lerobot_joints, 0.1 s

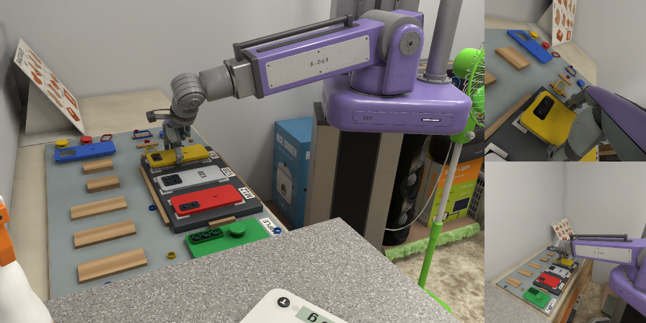R joints 68 79 24 -38 -76 90, 144 -530 58, 0 0 -100, -86 -50 0, 72, tips 15 5 122, 23 91 122, 6 91 123, -8 28 65, -17 31 56. Torso joints 696. Base. Camera 1094 -257 526, -89 -8 -45, -9 100 0
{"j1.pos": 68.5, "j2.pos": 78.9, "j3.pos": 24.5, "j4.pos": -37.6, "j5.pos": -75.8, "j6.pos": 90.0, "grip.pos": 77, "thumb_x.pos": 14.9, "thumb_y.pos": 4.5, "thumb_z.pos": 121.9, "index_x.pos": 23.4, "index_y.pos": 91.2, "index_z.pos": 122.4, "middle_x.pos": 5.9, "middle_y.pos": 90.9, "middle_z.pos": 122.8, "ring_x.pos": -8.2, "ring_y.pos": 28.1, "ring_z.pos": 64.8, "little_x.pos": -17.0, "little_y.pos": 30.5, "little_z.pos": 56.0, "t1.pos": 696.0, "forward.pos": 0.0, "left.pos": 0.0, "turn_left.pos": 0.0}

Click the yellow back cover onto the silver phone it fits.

{"j1.pos": 68.7, "j2.pos": 78.3, "j3.pos": 25.1, "j4.pos": -37.7, "j5.pos": -75.0, "j6.pos": 90.1, "grip.pos": 61, "thumb_x.pos": 15.1, "thumb_y.pos": 19.2, "thumb_z.pos": 121.0, "index_x.pos": 23.4, "index_y.pos": 82.0, "index_z.pos": 123.3, "middle_x.pos": 6.5, "middle_y.pos": 82.5, "middle_z.pos": 121.9, "ring_x.pos": -8.3, "ring_y.pos": 28.3, "ring_z.pos": 64.3, "little_x.pos": -16.6, "little_y.pos": 30.5, "little_z.pos": 56.5, "t1.pos": 696.0, "forward.pos": 0.1, "left.pos": 0.0, "turn_left.pos": 0.0}
